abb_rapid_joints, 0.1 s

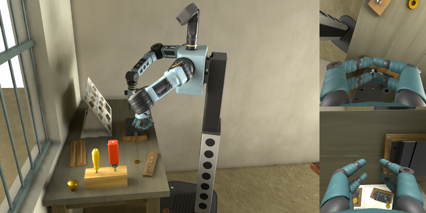R joints 87 29 -114 98 83 -66 -39, 445 -99 100, 1 -1 -100, -34 94 -1, 28, tips 19 -22 131, 19 22 131, -19 22 131, -19 -22 131. L joints 61 57 -97 132 -121 83 122, 285 185 89, -6 8 -99, 73 68 1, 0, tips 19 7 108, 19 -7 108, -19 -9 109, -19 8 108. Torso joints 805. Base. Camera -80 1470 830, 19 -90 -40, -98 -22 2
T_ROB_R: MoveAbsJ [87.1,29.3,-113.5,97.9,82.7,-66.1,-39.3], vmax, fine, tool0;
T_ROB_R: g_MoveTo 28.2;
T_ROB_R: Set_thumb [18.6,-22.3,131.3];
T_ROB_R: Set_index [18.6,22.2,131.0];
T_ROB_R: Set_middle [-18.6,22.4,130.9];
T_ROB_R: Set_ring [-18.6,-21.6,130.7];
T_ROB_L: MoveAbsJ [60.5,57.4,-96.7,132.1,-120.9,83.4,121.8], vmax, fine, tool0;
T_ROB_L: g_MoveTo 0.0;
T_ROB_L: Set_thumb [18.6,7.1,107.9];
T_ROB_L: Set_index [18.6,-6.7,107.9];
T_ROB_L: Set_middle [-18.6,-8.7,108.5];
T_ROB_L: Set_ring [-18.6,8.5,107.9];
Set_torso [805.1];
Set_base [0.0,0.0,0.0];

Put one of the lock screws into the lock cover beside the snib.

T_ROB_R: MoveAbsJ [87.2,29.3,-113.5,98.0,82.7,-66.1,-39.2], vmax, fine, tool0;
T_ROB_R: g_MoveTo 28.4;
T_ROB_R: Set_thumb [18.6,-23.0,131.1];
T_ROB_R: Set_index [18.6,22.4,130.9];
T_ROB_R: Set_middle [-18.6,22.5,130.9];
T_ROB_R: Set_ring [-18.6,-21.7,130.7];
T_ROB_L: MoveAbsJ [60.5,49.1,-95.8,127.0,-120.3,84.5,121.8], vmax, fine, tool0;
T_ROB_L: g_MoveTo 0.4;
T_ROB_L: Set_thumb [18.6,6.5,107.4];
T_ROB_L: Set_index [18.6,-6.0,107.5];
T_ROB_L: Set_middle [-18.6,-7.6,107.8];
T_ROB_L: Set_ring [-18.6,6.9,107.1];
